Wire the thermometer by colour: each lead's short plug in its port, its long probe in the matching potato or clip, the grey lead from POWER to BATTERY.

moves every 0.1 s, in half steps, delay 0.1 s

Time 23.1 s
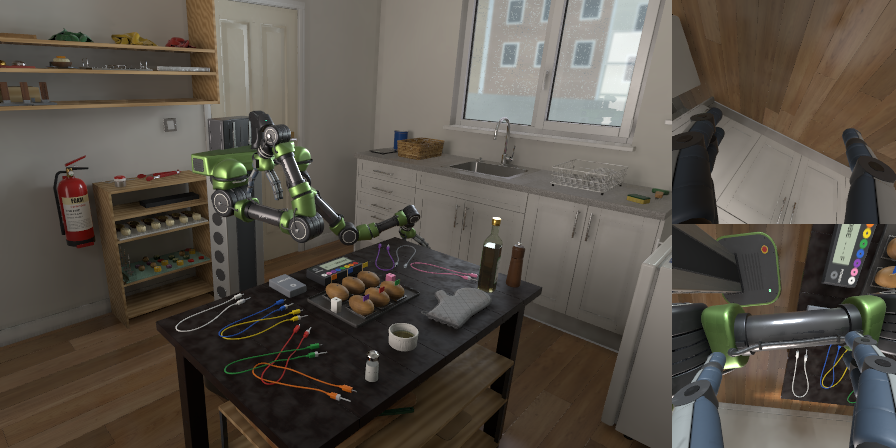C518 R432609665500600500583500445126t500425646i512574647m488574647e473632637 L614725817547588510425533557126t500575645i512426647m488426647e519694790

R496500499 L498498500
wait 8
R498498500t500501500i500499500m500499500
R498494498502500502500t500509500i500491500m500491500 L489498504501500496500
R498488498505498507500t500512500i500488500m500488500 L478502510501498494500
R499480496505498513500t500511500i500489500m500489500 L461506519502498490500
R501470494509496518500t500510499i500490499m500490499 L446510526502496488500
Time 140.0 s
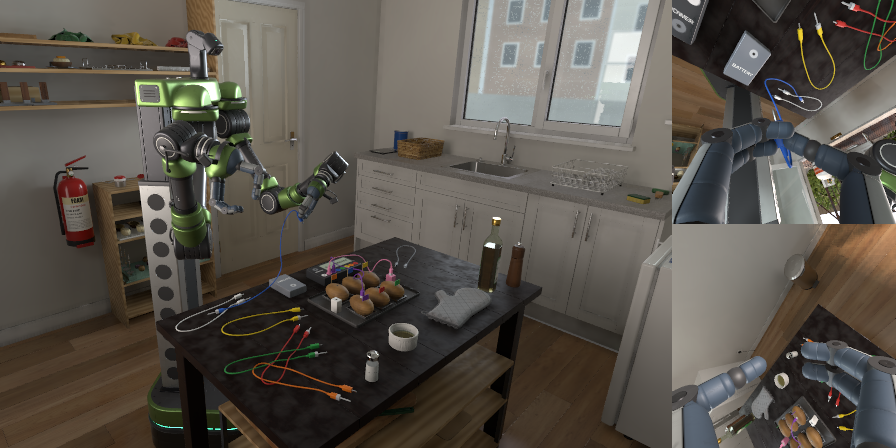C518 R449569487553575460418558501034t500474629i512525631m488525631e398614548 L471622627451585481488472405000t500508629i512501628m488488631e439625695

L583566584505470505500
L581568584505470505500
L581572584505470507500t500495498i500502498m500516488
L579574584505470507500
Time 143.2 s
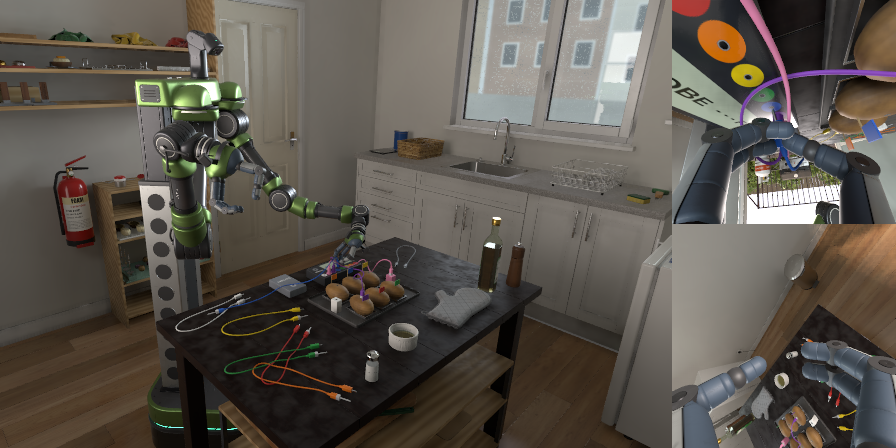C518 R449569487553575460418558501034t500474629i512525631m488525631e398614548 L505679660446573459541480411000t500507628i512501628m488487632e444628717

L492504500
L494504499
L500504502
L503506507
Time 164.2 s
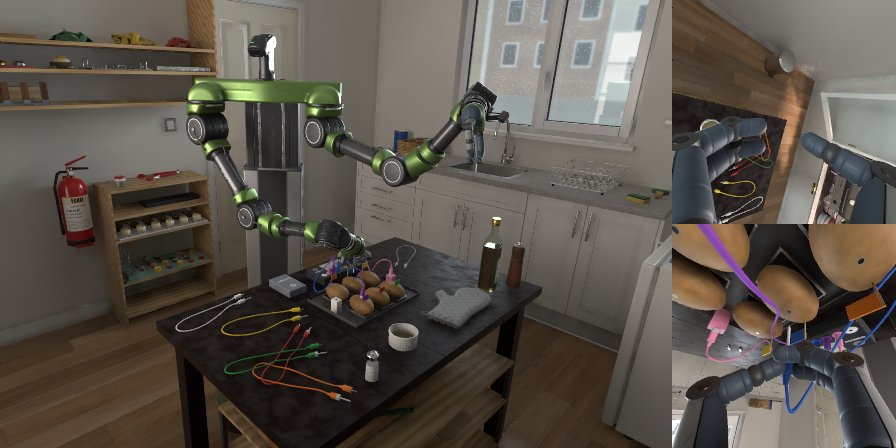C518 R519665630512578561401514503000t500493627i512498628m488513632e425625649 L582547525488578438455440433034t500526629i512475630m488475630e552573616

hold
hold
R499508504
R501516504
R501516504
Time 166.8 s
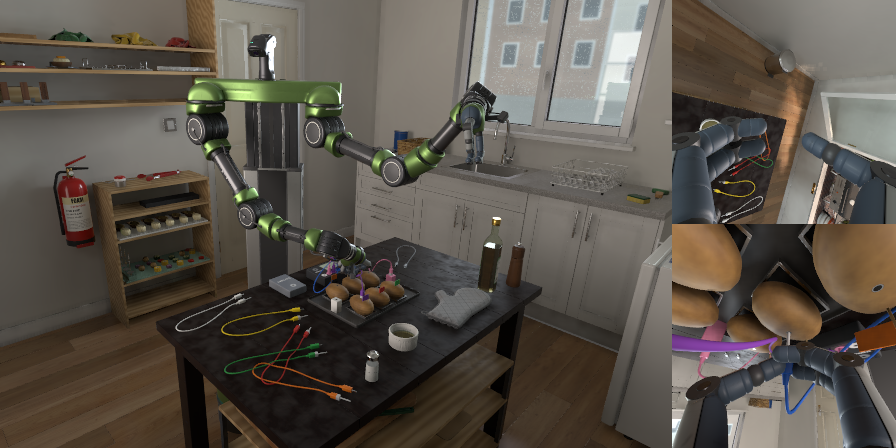C518 R519673630513577563401514503000t500493627i512498628m488513632e426624648 L581547525488578438455440433034t500526629i512475630m488475630e552573616

R498502502t500514490i500491494m500483489
R498510502t500516488i500490492m500481487
R498518502t500517486i500489491m500479485
R497526504i500490492
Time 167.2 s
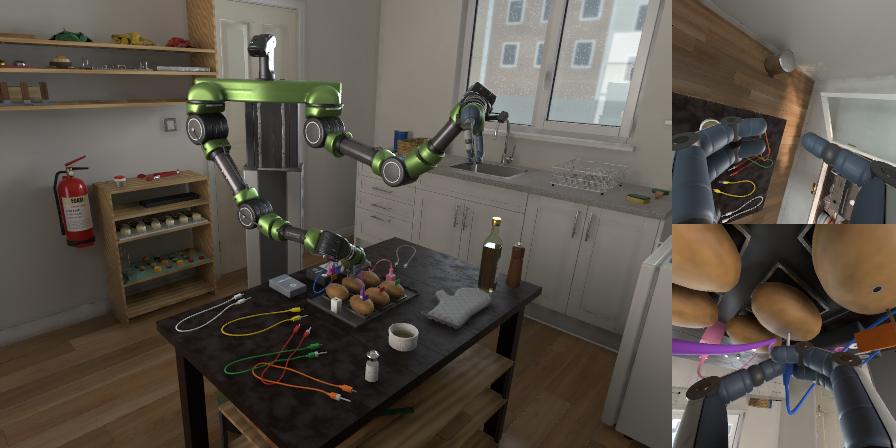C518 R519674630512577563401514503000t500493627i512496627m488513632e426624647 L581547525488578438455440433034t500526629i512475630m488475630e552573616

R497532504t500517488
R497532504t500517487m500479488
R497534504
R497530504
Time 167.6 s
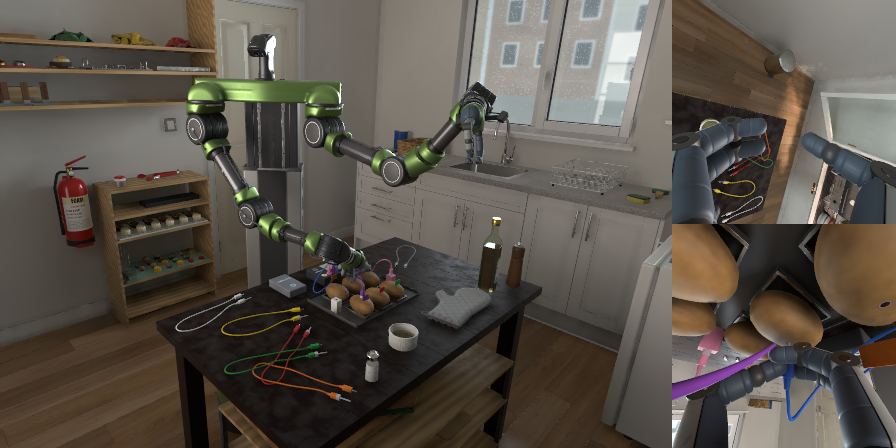C518 R520677630513577563401514503000t500494626i512495627m488514631e426623647 L581547525488578438455440433034t500526629i512475630m488475630e552573616

R495526503
R495520503
hold
hold
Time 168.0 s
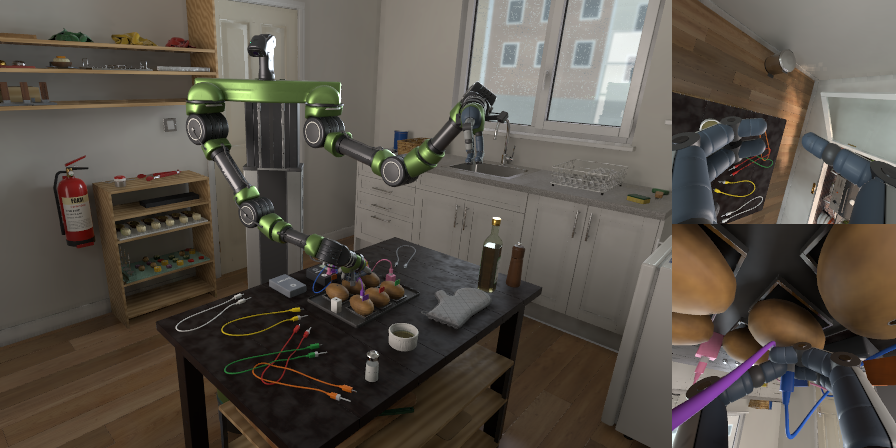C518 R520680630513577563401514503000t500494625i512495626m488513631e427622646 L581547525488578438455440433034t500526629i512475630m488475630e552573616

hold
hold
R495506503
R498500502500500500500
R498498502t500510493i500498497m500485491
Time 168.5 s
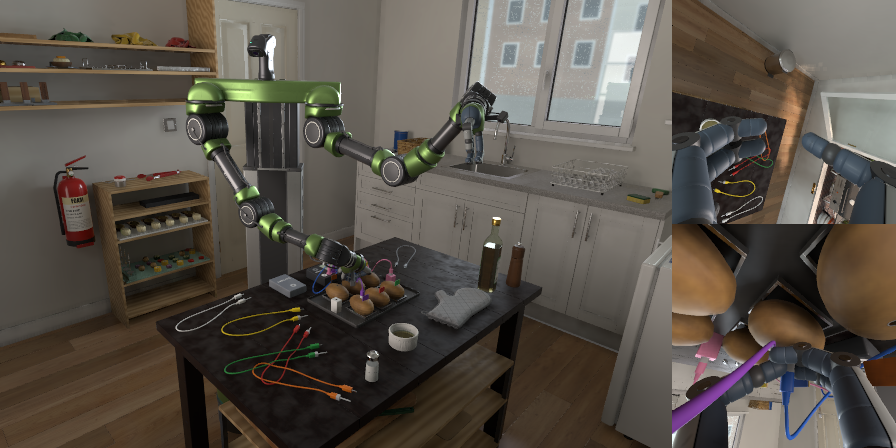C518 R520680630513577563401514503000t500494625i512495626m488513631e427622646 L581547525488578438455440433034t500526629i512475630m488475630e552573616

Rt500499500i500511502m500494496
Rt500490504i500515503m500502499
Rt500488504i500517503m500503499
Rt500488504i500513503
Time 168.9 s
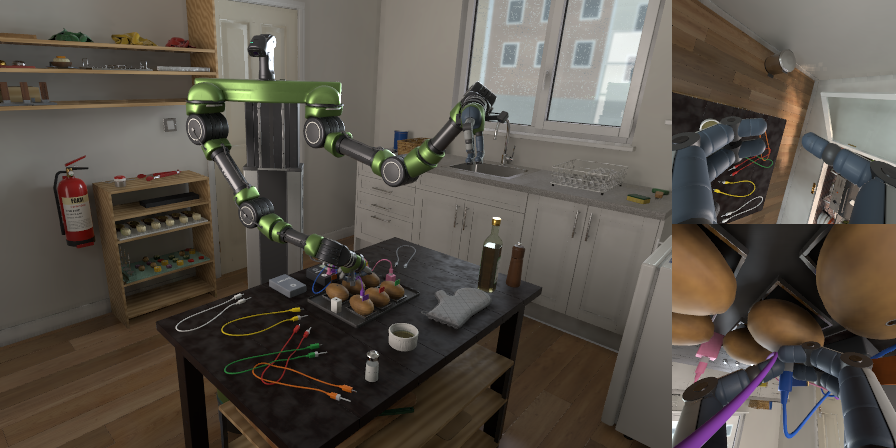C518 R520680630513577563401514503003t500489627i512505628m488514630e427623646 L581547525488578438455440433034t500526629i512475630m488475630e552573616

Rt500494502i500511503m500502500
R499500504t500499500i500509503
R499498504
R497490505t500502500i500506503m500499500
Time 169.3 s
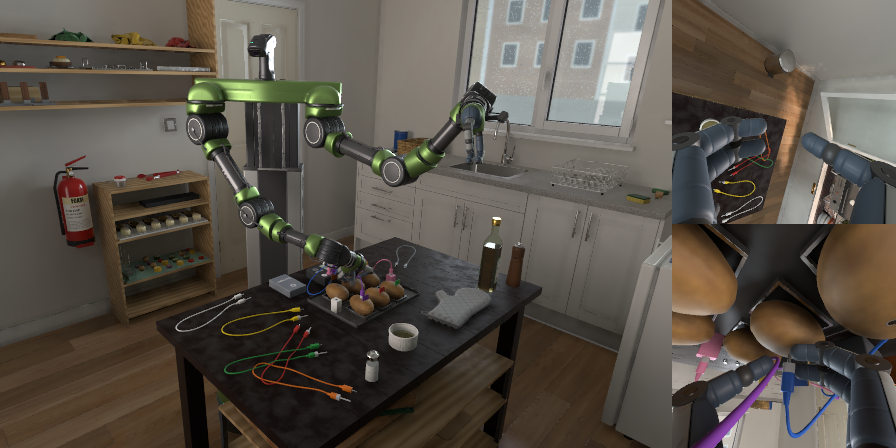C518 R520680630513577563401514503018t500482630i512516629m488517631e427623646 L581547525488578438455440433034t500526629i512475630m488475630e552573616

R495480505498500500500t500501500i500505503
R495472505
R495468505496500501500i500498500
R495474505i500496499
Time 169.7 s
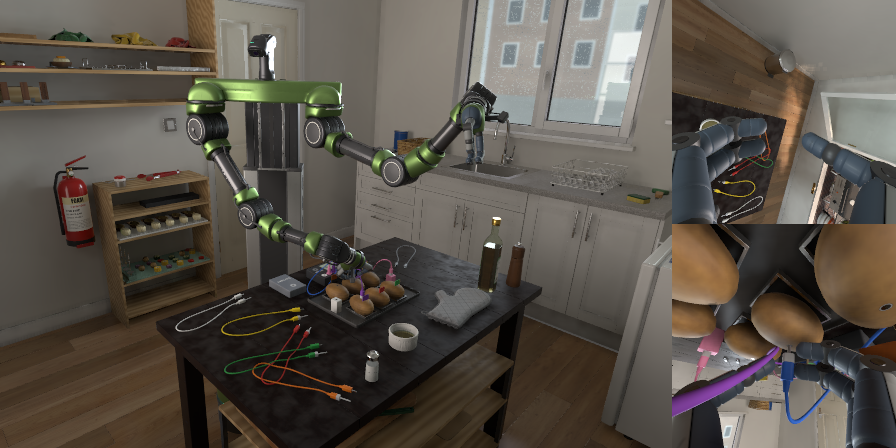C518 R519676630513578562401514503018t500483630i512520632m488516631e425624648 L582547525488578438455440433034t500526629i512475630m488475630e552573616

R497480504
hold
hold
hold
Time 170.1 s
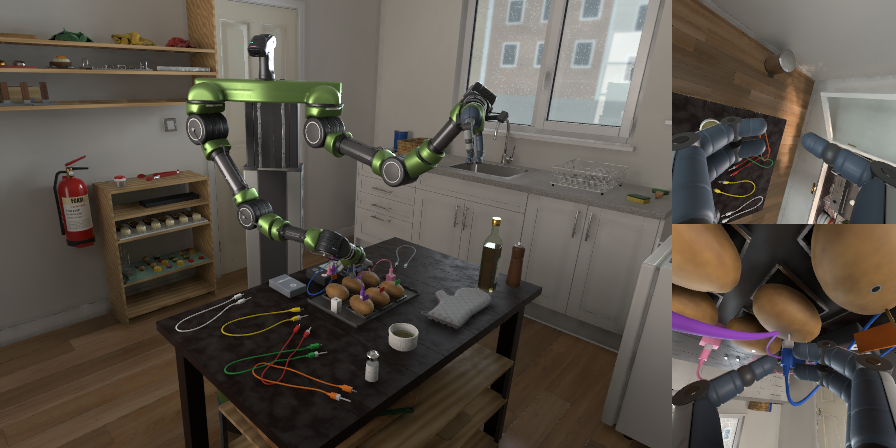C518 R519674630512578561401514502016t500483630i512517631m488516630e425625648 L581547525488578438455440433034t500526629i512475630m488475630e552573616

Rt500504500i500495500m500496500
Rt500505500m500495500
Rt500505500i500495500m500495500
Rt500505500i500494500m500495500
Rt500505500i500494500m500501500
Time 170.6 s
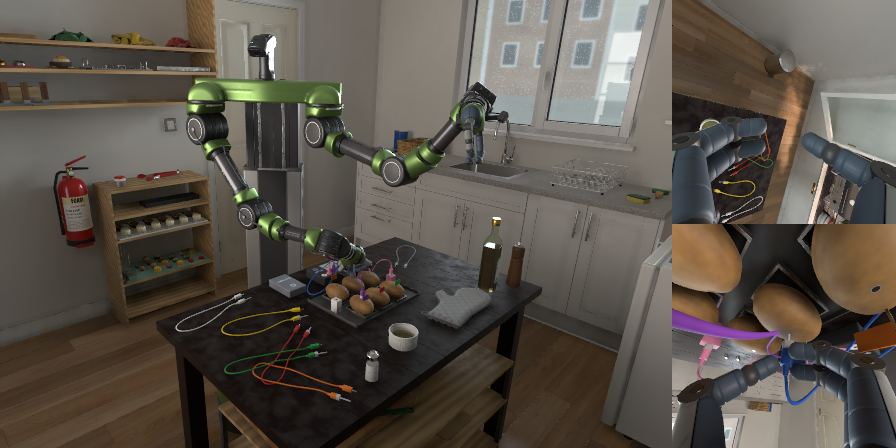C518 R519674630512578561401514502008t500487630i512512631m488512631e425625648 L581547525488578438455440433034t500526629i512475630m488475630e552573616

Rt500501500i500494500
Rt500504498i500497498m500496498
Rt500511492i500493494m500487494
Rt500518485i500488490m500482489
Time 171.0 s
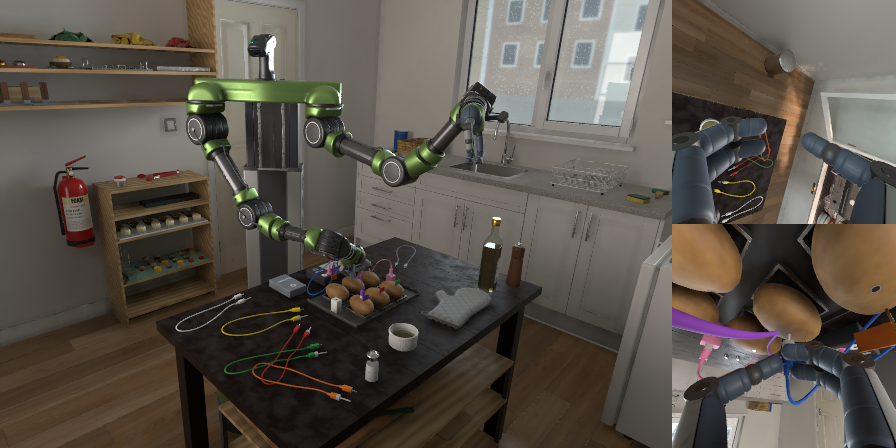C518 R519674630512578561401514502002t500490630i512506631m488513631e425625648 L582547525488578438455440433034t500526629i512475630m488475630e552573616

Rt500518484i500487490m500480487
Rt500515488i500491494m500480487
R498504502t500511493i500495498m500482489
R495512503t500507497i500498501m500493497
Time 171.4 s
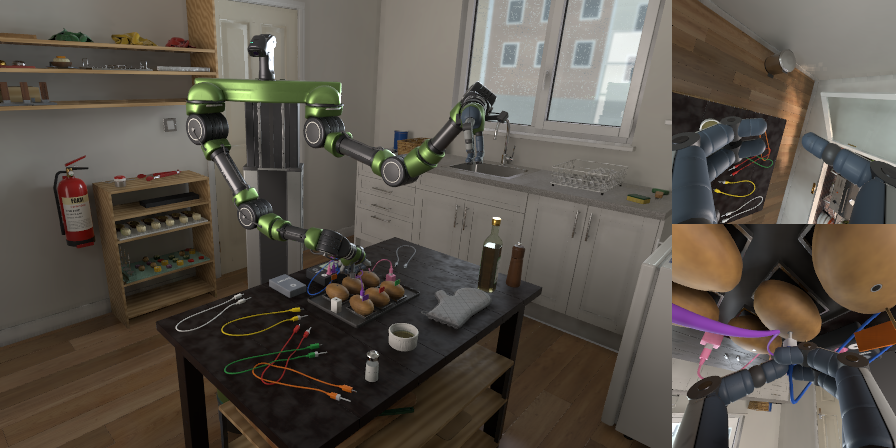C518 R520673630512578561401514502000t500497624i512500624m488506628e425624648 L581547525488578438455440433034t500526629i512475630m488475630e552573616

R495518503i500497501m500495498
R495524503t500505499i500499502m500496499
R495530503t500503500i500500502m500498499
R493536503t500501502i500502504m500500501
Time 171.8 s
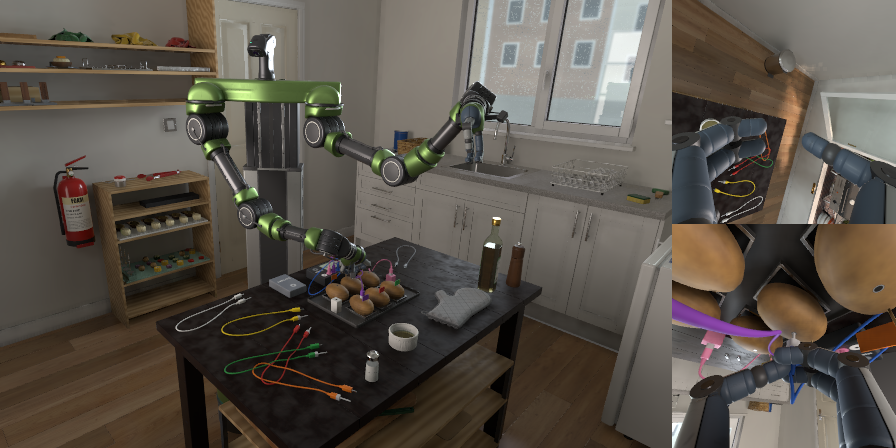C518 R520673630513578561401514502000t500497624i512500625m488504628e426624648 L581547526488578438455440433034t500526629i512475630m488475630e552573616

R493542503t500498503i500504505m500502502
R493548503
hold
R491550504
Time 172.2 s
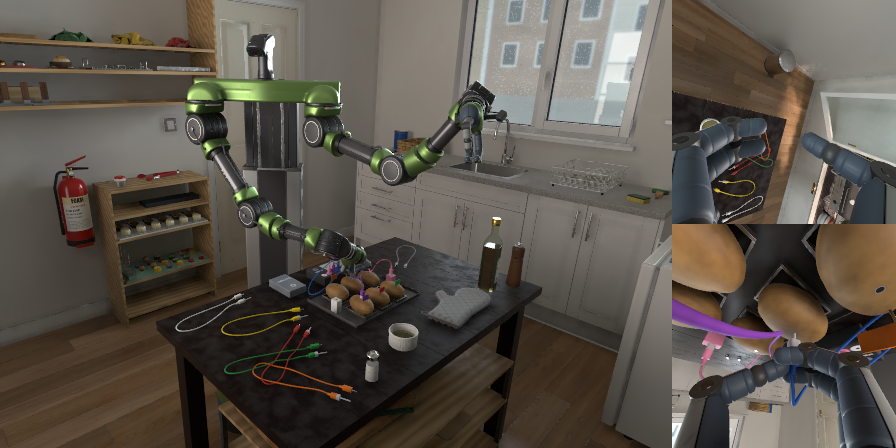C518 R520674630513579560401515503000t500496626i512500624m488504627e426623647 L581547526488578438455440433034t500526629i512475630m488475630e552573616

hold
R502502498500500500500 L505504497
hold
hold
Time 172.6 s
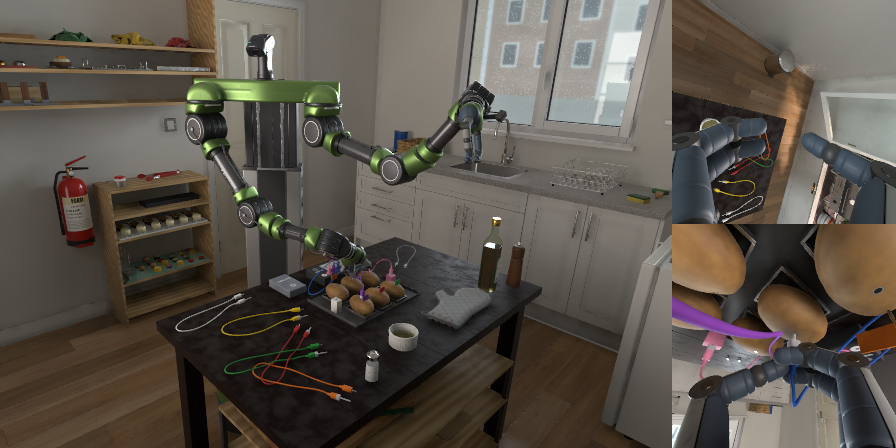C518 R520673630513579559401514503000t500496626i512500625m488504627e426623647 L581547526488578438455440433034t500526629i512475630m488475630e552573616

Ri500503503m500499501
Rt500502499i500502502
Ri500501502m500498500
Rt500503499m500497499
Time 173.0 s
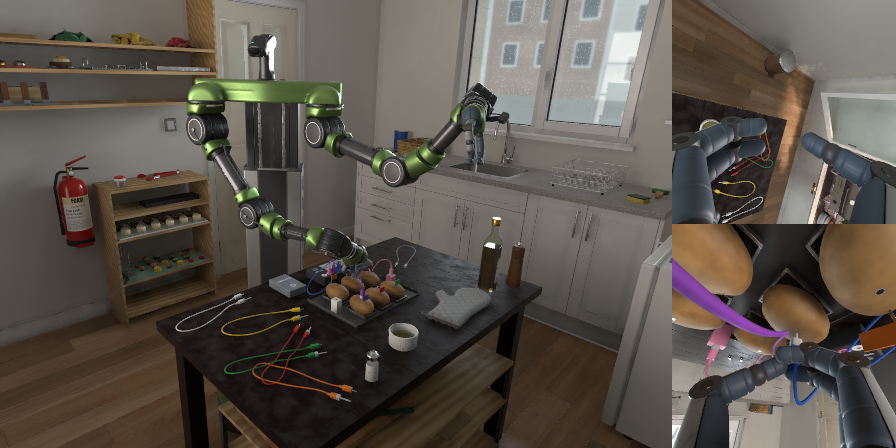C518 R521673629513579560401514503000t500495627i512501627m488506630e426624648 L582547525488578438455440433034t500526629i512475630m488475630e552574616

Rt500503499i500500502m500496498
Rt500504498i500500501
Rt500504498m500495498
Rt500505497i500499501m500495497
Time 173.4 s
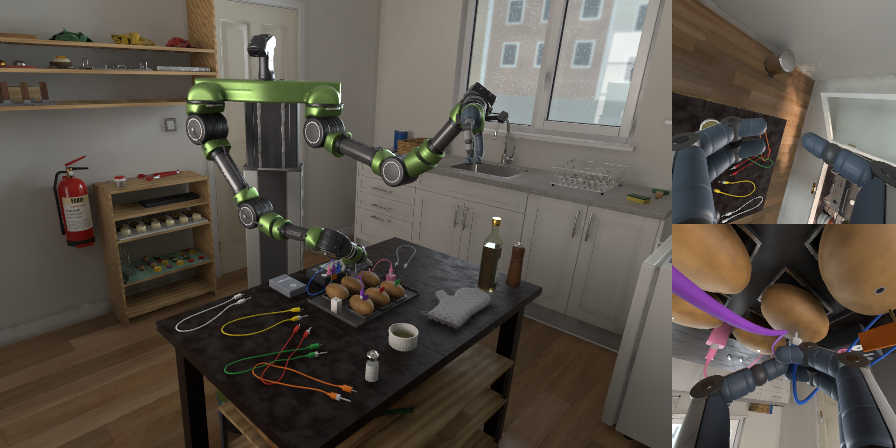C518 R521673629513579560401515503000t500496627i512500627m488506630e426624648 L582547525488578438455440433034t500526629i512475630m488475630e552574616

Rt500504498i500500502m500496498
R495506503t500497500i500506503m500502499
Rt500487502i500516504m500510500
Rt500483503i500520504m500514501
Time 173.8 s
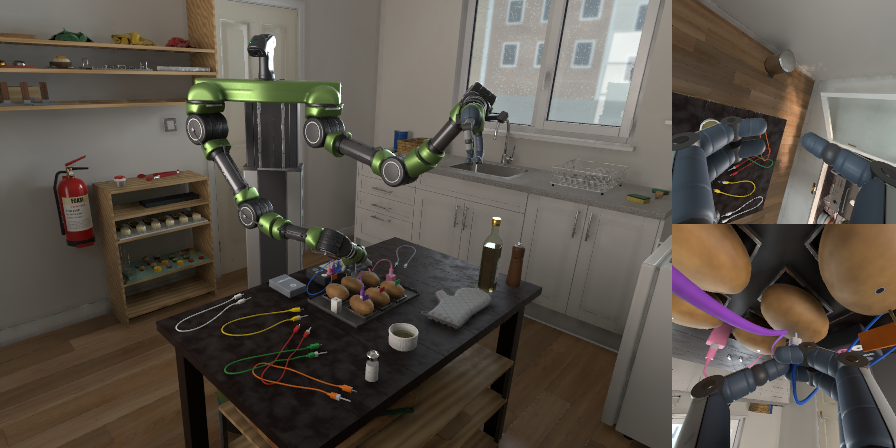C518 R521673629513579560401515503000t500496627i512500627m488506630e426624648 L581547525488578438455440433034t500526629i512475630m488475630e552574616

Rt500485502i500519504m500513500
R491508504504498501500i500519505m500511501
R485514503i500518505m500508501
R483522505504498501500i500517506
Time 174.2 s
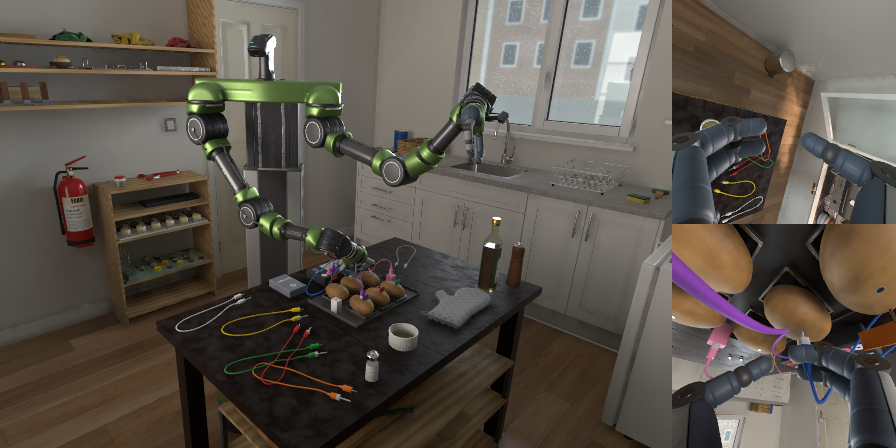C518 R521672629513579561401514503023t500478629i512515627m488522630e426623647 L582547525488578438455440433034t500526629i512475630m488475630e552574616

R482530507i500516506
R484530507i500516507
Ri500517508m500501503
Ri500518509m500501504
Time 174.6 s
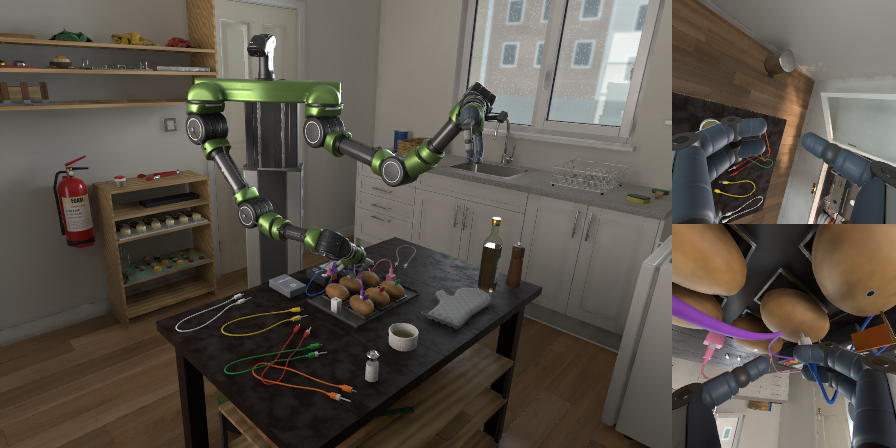C518 R519673629512578561401514502025t500478629i512517626m488524628e426623647 L581547526488578438455440433034t500526629i512475630m488475630e552574616

Ri500519510m500500505
Ri500520510
R492528511i500521511m500499505
Ri500522511m500499505
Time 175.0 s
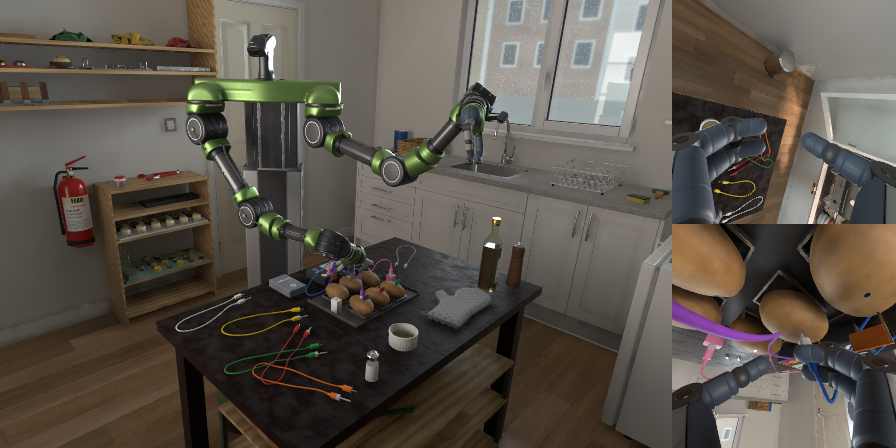C518 R519673628512578561401513502026t500478629i512518627m488524629e426623646 L581547525488578438455440433034t500526629i512475630m488475630e552574616

R492526511m500499505
R496506509i500521508m500496502
R498498510i500520508m500494501
R500492512i500520507m500492500
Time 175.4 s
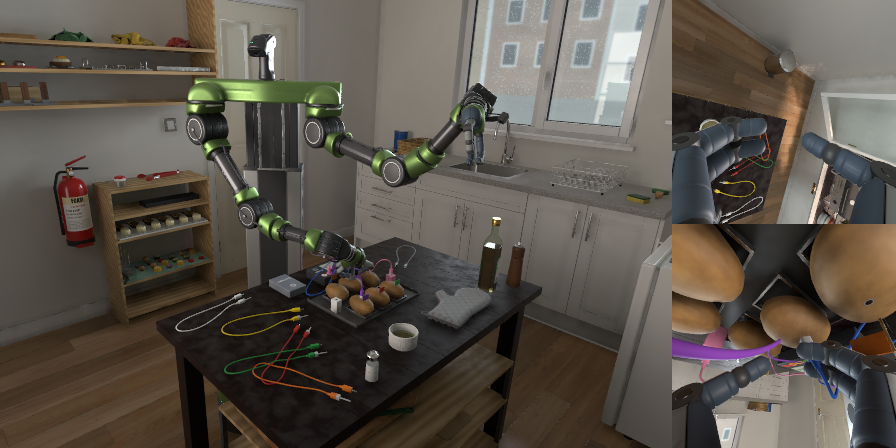C518 R519674628512578561401513502029t500478629i512521631m488527633e426623647 L582547525488578439455440433034t500526629i512475630m488475630e552574616

R501488513m500490498
R500484510m500488496
R497484505t500496500i500522503m500491495
R497486504m500490494
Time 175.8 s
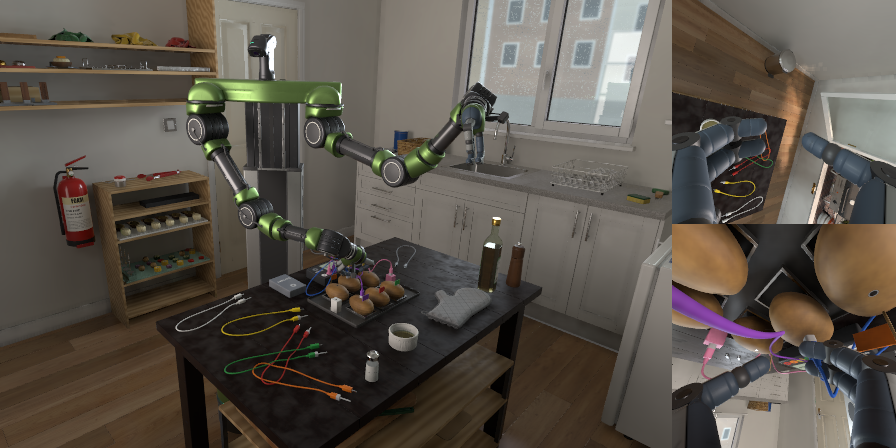C518 R520672629512578561401514502031t500478629i512524634m488529636e426624647 L582547525488578438455440433034t500526629i512475630m488475630e552574616

R498490502i500515499m500493494
R498494502i500505498
Ri500497497m500499497
Ri500486496m500503500
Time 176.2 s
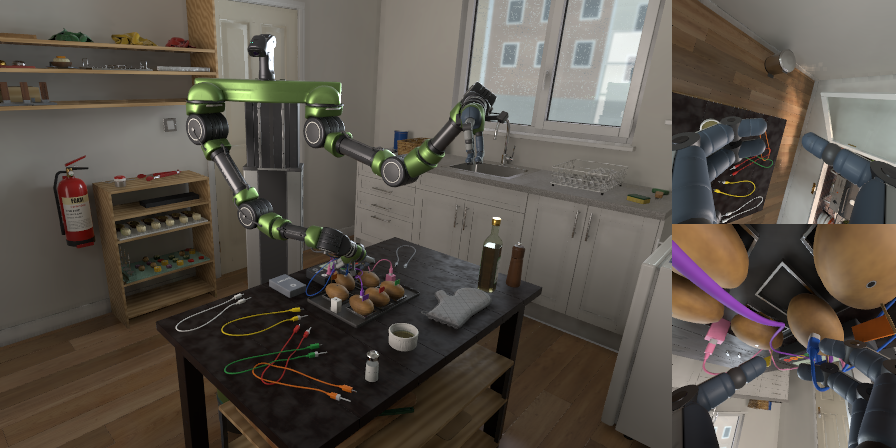C518 R520671629512578562401514502040t500474629i512543635m488519629e426624647 L582547525488578438455440433034t500526629i512475630m488475630e552574616

Ri500484497m500504501
Ri500487497m500504501
Rm500504501
Rm500503501
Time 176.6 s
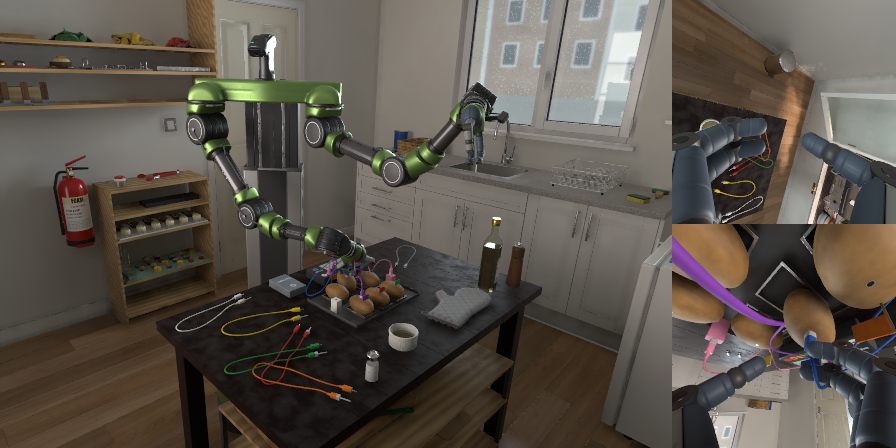C518 R520671629512578562401514502034t500474629i512528631m488522629e426624647 L582547525488578438455440433034t500526629i512475630m488475630e552574616

R493498503
R483496503i500499500m500501501
R475496503500498502500
R475496503492494509500
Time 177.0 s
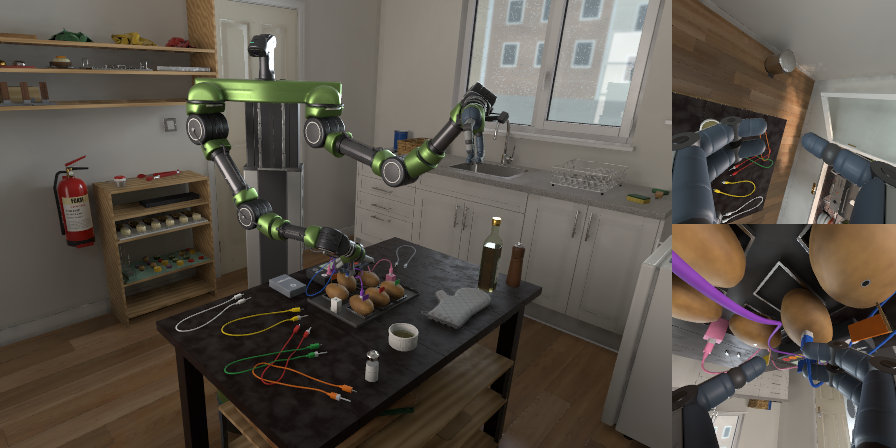C518 R518670629512578562401514502034t500474629i512526630m488525630e425624648 L582547525488578438455440433034t500526629i512475630m488475630e552574616

R481498504483490515500
R485500505478486520500
R487502503475486521500
R489502504475486523500
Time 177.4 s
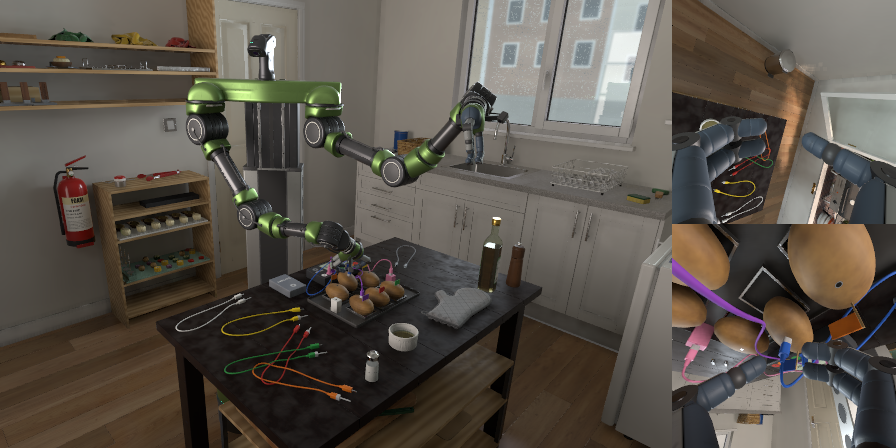C518 R515671630502584554400505495034t500474629i512525630m488525630e425625649 L582547525488578438455440433034t500526629i512475630m488475630e552574616

R491504504475486523500
R491504504475486523500
R491504504475486521500t500501500
R493504505473484521500t500507497i500495498m500495498
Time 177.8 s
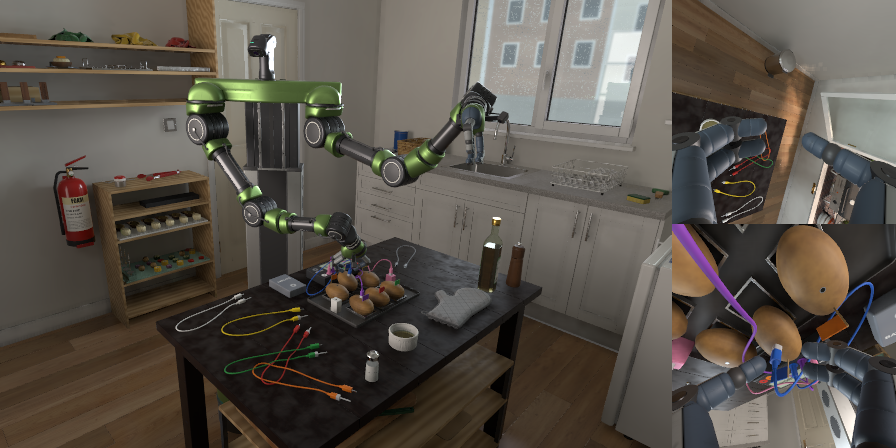C518 R513672629485590541401490487034t500474629i512525630m488525630e429623650 L582547525488578438455440433034t500526629i512475630m488475630e552574616

R495508505473484523500t500505500i500495500m500495500
R495508505475484523500
R495508505478488520500t500503499i500497500m500497500
R495514505485492513500t500500501i500500501m500500501
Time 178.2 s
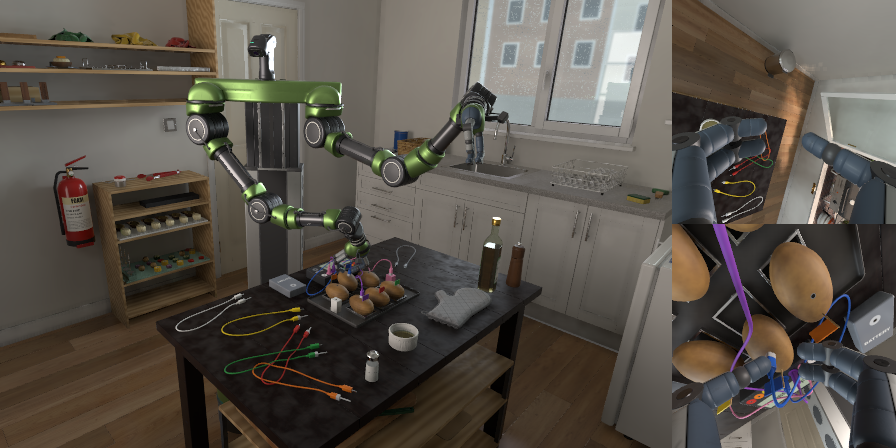C518 R512673630470592524405474481025t500479629i512521630m488521630e434620653 L582547525488578438455440433034t500526629i512475630m488475630e552574616

R495520503t500503498i500498499m500497499
R498522502t500499501i500500501m500500501
R498520502t500503499i500497499m500497499
Rt500499502i500500501m500500501
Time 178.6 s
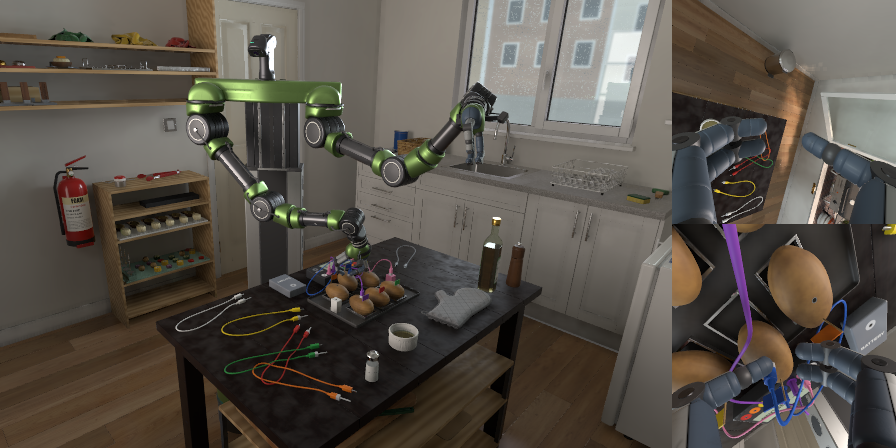C518 R511677630465592519407469480022t500480628i512520630m488519630e436619654 L582547525488578438455440433034t500526629i512475630m488475630e552574616

hold
Rt500499501
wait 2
R501492504
R503484507
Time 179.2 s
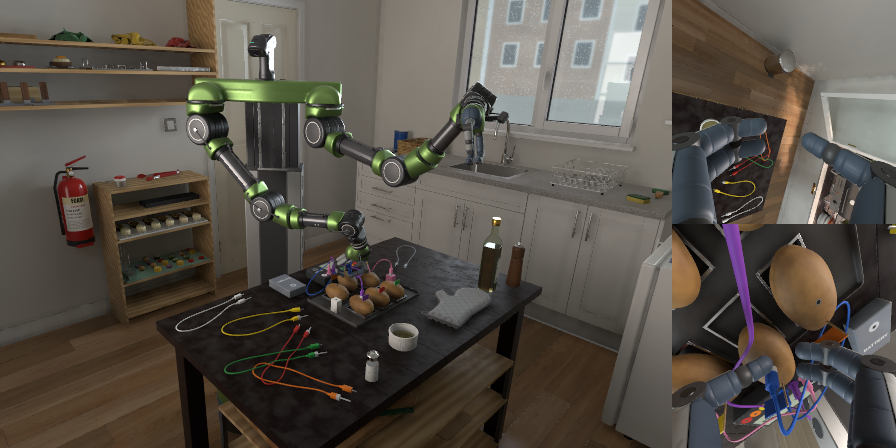C518 R511678630466592519407469480022t500480629i512519631m488519631e436619654 L582547525488578438455440433034t500526629i512475630m488475630e552574616

R508484512503506496500
R511492517506512491500
R512502521508516489500
R510506519508516489500
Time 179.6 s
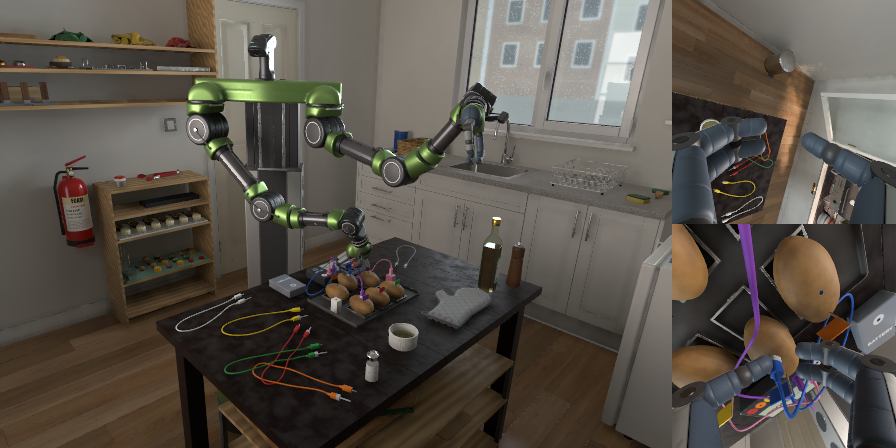C518 R513676632469592522405472483022t500480629i512519631m488519631e436619655 L582547525488578438455440433034t500526629i512475630m488475630e552574616

R505506513506512493500
hold
hold
R498498502500500498500
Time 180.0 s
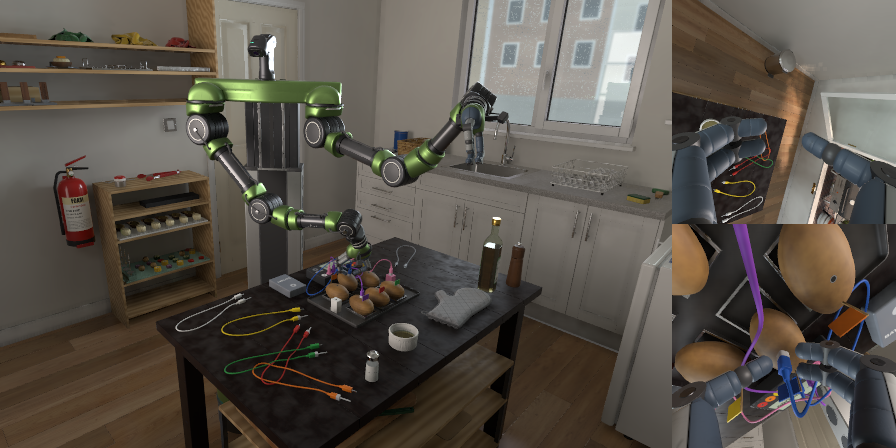C518 R515677634474593527403476489022t500480629i512519631m488519631e434621655 L582547525488578438455440433034t500526629i512475630m488475630e552574616

hold
hold
hold
Rt500505500i500495500m500495500
hold
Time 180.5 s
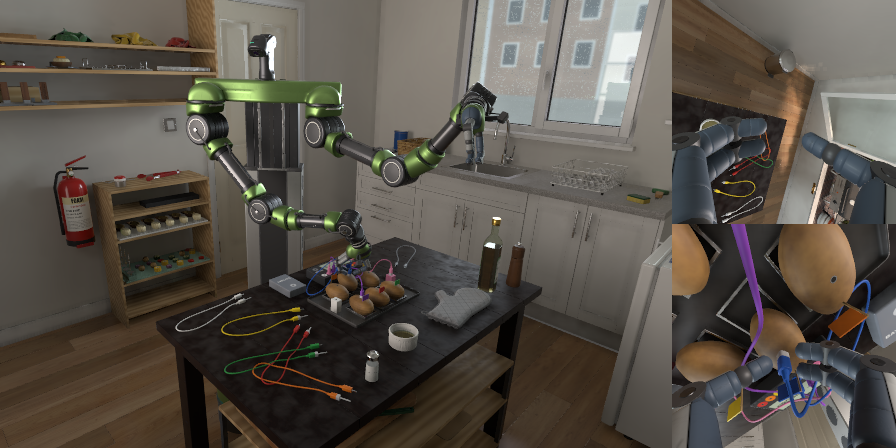C518 R515677634475593527403477489022t500480629i512519631m488519631e434621655 L582547525488578438455440433034t500526629i512475630m488475630e552574616

Rt500505500i500495500m500494500
Rt500505500i500495500m500494500
Rt500505500i500495500m500494500
Rt500505500i500495500m500494500
